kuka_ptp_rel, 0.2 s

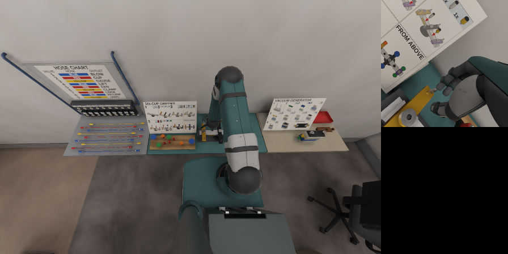R joints -5 64 118 -40 -8, 514 54 137, 2 -8 -100, 98 20 0, 23, tips 15 28 124, 24 66 126, 6 66 125. Torso joints 964. Head 0 62. Camera 4 173 1037, 47 0 -88, 0 -100 0

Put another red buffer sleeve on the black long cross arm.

PTP_REL {A1 -5.72, A2 1.05, A3 0.38, A4 -1.13, A5 1.25}
GRIP(22.9)
